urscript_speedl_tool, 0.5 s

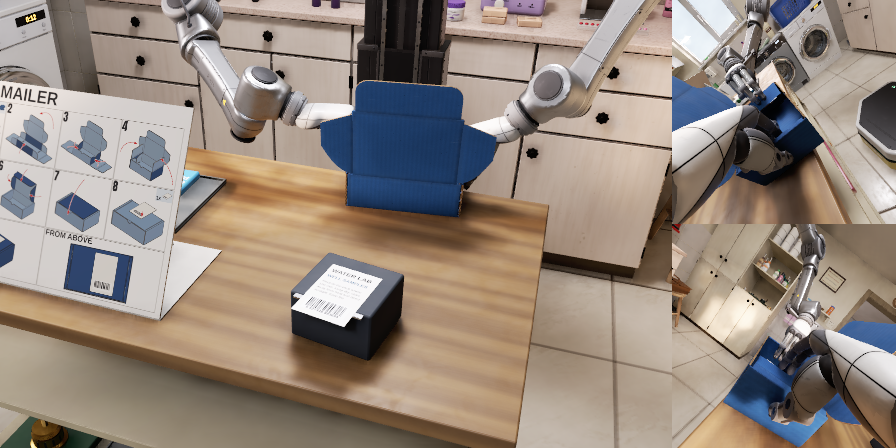R 59 548 1165, 49 87 -10, 85 -50 -16, 53, tips 13 16 134, 25 85 135, 7 85 135, -11 44 71. L 251 574 1120, -10 99 -2, 97 9 -25, 3, tips 19 -53 133, 25 -73 135, 7 -72 134, -11 -46 60. Base. Camera 1410, 1 51 86, 100 -1 0

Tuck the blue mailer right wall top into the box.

speedl(in_tool([-0.002, 0.003, 0.007, 0.08, -0.01, 0.00]), a=5) # right
rq_move(131) # right
set_thumb([0.000, -0.003, 0.000]) # right
set_index([0.000, -0.004, 0.000]) # right
set_middle([-0.001, -0.004, 0.000]) # right
set_ring([0.000, 0.000, 0.000]) # right
speedl(in_tool([0.000, 0.000, 0.000, 0.00, 0.00, 0.00]), a=5) # left
rq_move(254) # left
set_thumb([0.000, 0.000, 0.000]) # left
set_index([0.000, 0.000, 0.000]) # left
set_middle([0.000, 0.000, 0.000]) # left
set_ring([0.000, 0.000, 0.000]) # left
set_base([0.000, 0.000, 0.000])
